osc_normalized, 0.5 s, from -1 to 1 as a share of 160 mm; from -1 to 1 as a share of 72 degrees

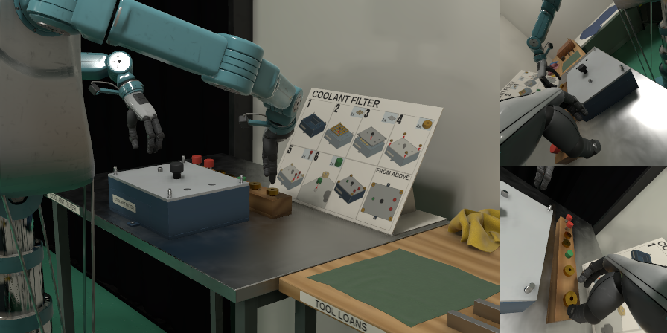R 578 -122 97, 0 0 -100, 58 81 0, 44, tips 15 17 124, 24 76 125, 6 77 125. L 439 228 123, 0 0 -100, -16 99 0, 50, tips 15 -14 124, 22 -79 125, 4 -79 125. Base. Camera -445 -1349 511, 60 76 -24, 79 -62 0

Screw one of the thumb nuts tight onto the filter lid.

[0.003, -0.002, -0.063, 0.000, 0.000, 0.000, 0.08, -0.001, 0.008, 0.000, 0.000, 0.000, 0.000, 0.000, 0.000, 0.000, 0.000, 0.000, 0.000, 0.000, 0.000, 0.000, -0.05, 0.000, 0.000, 0.000, 0.000, 0.000, 0.000, 0.000, 0.000, 0.000, 0.000, 0.000, 0.000]
